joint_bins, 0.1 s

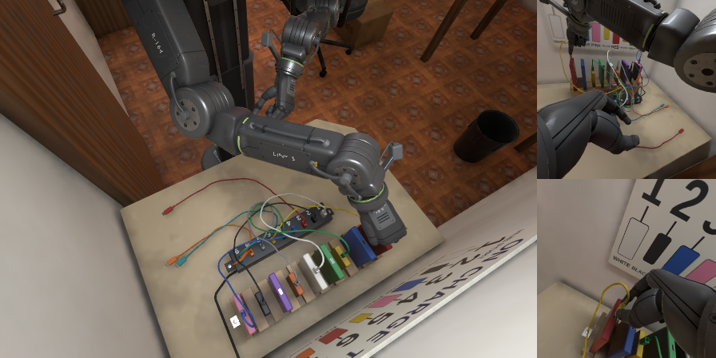R joints 48 9 -37 68 20 -65 45, 676 -58 206, 5 28 -96, 99 -13 1, 0, tips 13 31 104, 13 50 105, 6 38 53, -9 36 47, -18 35 43. L joints 1 13 -50 128 11 -64 65, 313 -116 204, -19 -73 -66, -98 17 10, 10, tips 12 -23 104, 13 -56 105, 5 -36 62, -8 -34 55, -18 -33 50. Torso joints 935. Base. Camera 671 -340 759, -35 25 -90, 57 82 1

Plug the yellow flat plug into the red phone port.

128 128 128 127 128 128 128 1 128 128 128 128 128 128 128 128 128 128 128 128 128 128 128 128 128 128 128 128 128 128 34 128 128 128 128 128 128 128 128 128 128 128 128 128 128 128 128 128 128 128
